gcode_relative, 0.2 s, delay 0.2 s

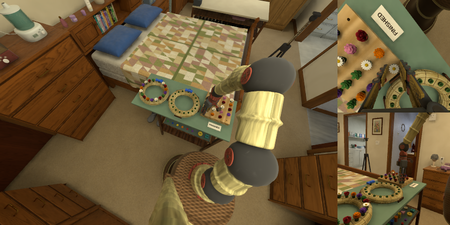R 546 20 861, 0 0 -100, -67 75 0, 35. Base. Camera 39 208 1717, 43 12 -89, 26 -97 0

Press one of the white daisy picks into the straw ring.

G91 G1 X0.3 Y-0.3 Z0.9 A0.0 B0.0 C0.0 S23.2
